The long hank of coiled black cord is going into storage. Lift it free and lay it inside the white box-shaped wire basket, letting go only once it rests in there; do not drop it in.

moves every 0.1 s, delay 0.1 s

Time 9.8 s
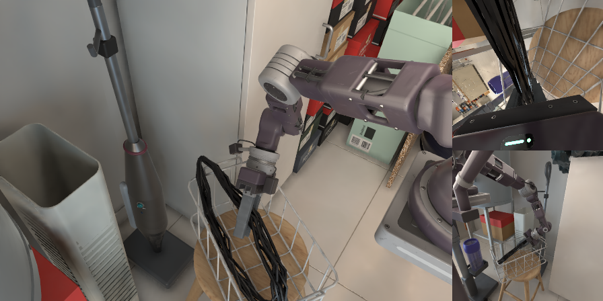C548 R513695363475571434544569557021e526594376

R500500500
R500502500
R500503500
R500503500
R501504500
R501504500
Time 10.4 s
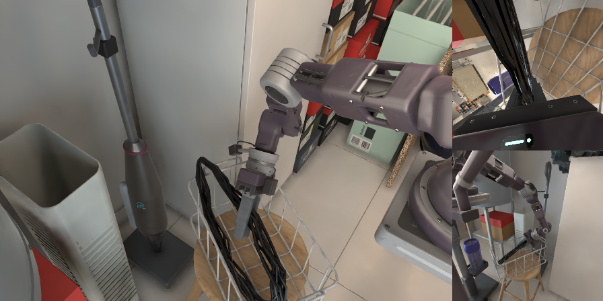C548 R512697363475571434544569557021e526595375

R500504500
R500503500
R500504500
R500504500
R500499500500500500500
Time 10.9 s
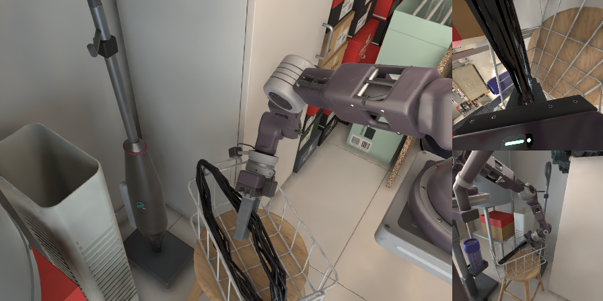C548 R513699363475570433544570557021e528597375

hold
hold
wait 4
R500501500500500500540
R500501500500500500540
R500501500500500500540
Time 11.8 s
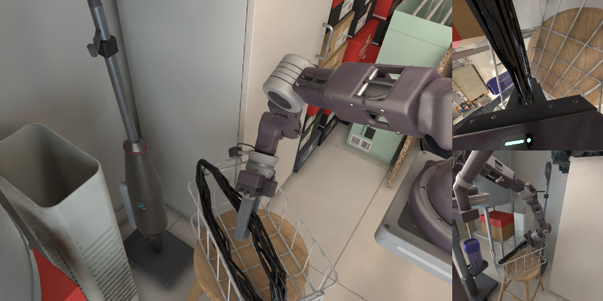C548 R512699364476571433544569557021e528597375

R500500499500500500540
R500500500500500500540
R500500500501500500540
R500500500501500500538
hold
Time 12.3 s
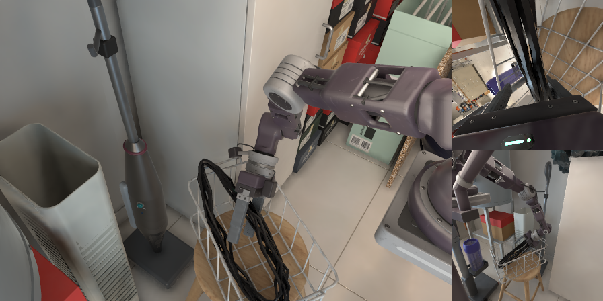C548 R513699363476571433544569557093e528597375

R500499501500500500500
R501494503
R503487506
R504478510
R505472513
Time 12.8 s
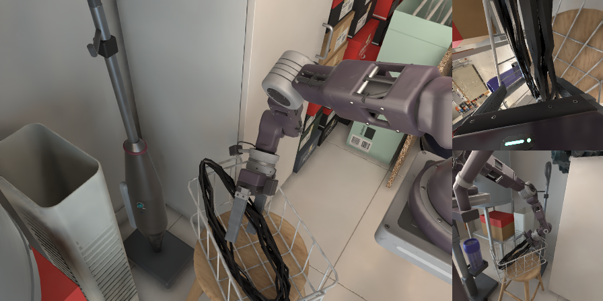C548 R513697364475571434544569558109e527595376

R505468515
R505467514
R504463511
R503458508
R502453504
